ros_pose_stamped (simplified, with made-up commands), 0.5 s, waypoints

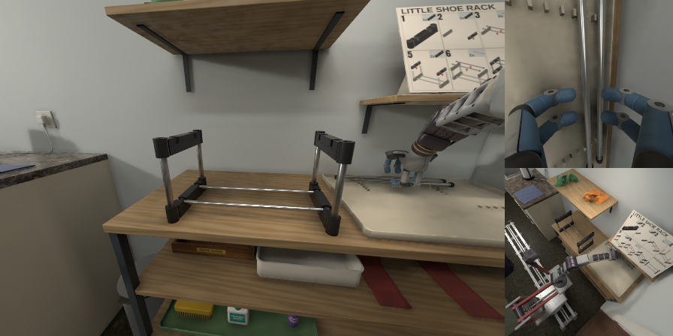R 990 -263 36, 55 0 -83, 83 -1 55, 32, tips 18 -24 131, 18 24 131, -18 24 130, -18 -25 131. Base. Head 7 18. Camera 327 201 271, 94 11 -31, 12 -99 0
pose: {position: {x: 0.9900, y: -0.2628, z: 0.0365}, orientation: {x: 0.680, y: 0.674, z: 0.205, w: 0.204}}
gripper: {position: 0.0324}
thumb: {thumb_x: 0.0184, thumb_y: -0.0241, thumb_z: 0.1308}
index: {index_x: 0.0184, index_y: 0.0243, index_z: 0.1308}
middle: {middle_x: -0.0184, middle_y: 0.0243, middle_z: 0.1305}
ring: {ring_x: -0.0184, ring_y: -0.0246, ring_z: 0.1307}
base: {forward: 0.0000, left: 0.0000, turn_left: 0.000}
head: {pan: 0.121, tilt: 0.313}

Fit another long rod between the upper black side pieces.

pose: {position: {x: 0.9946, y: -0.2714, z: 0.0319}, orientation: {x: 0.680, y: 0.674, z: 0.204, w: 0.205}}
gripper: {position: 0.0310}
thumb: {thumb_x: 0.0184, thumb_y: -0.0226, thumb_z: 0.1309}
index: {index_x: 0.0184, index_y: 0.0224, index_z: 0.1309}
middle: {middle_x: -0.0184, middle_y: 0.0238, middle_z: 0.1304}
ring: {ring_x: -0.0184, ring_y: -0.0226, ring_z: 0.1307}
base: {forward: 0.0000, left: 0.0004, turn_left: 0.000}
head: {pan: 0.118, tilt: 0.313}
